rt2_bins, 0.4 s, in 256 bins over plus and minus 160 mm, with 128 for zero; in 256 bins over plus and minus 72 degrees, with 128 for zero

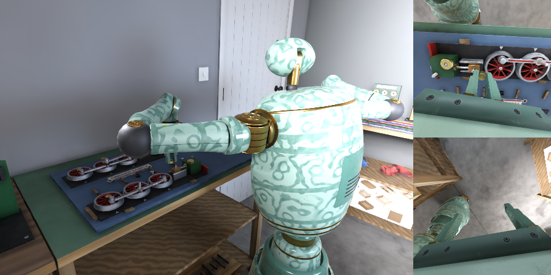R 169 -530 132, 2 -2 -100, -27 -96 1, 98. L 402 293 104, -1 -1 -100, 18 98 -1, 16. Base. Camera -324 817 508, 67 -66 -33, -70 -72 1

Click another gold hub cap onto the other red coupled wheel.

0 128 128 128 128 128 128 29 126 160 109 128 128 129 255 128 128 128
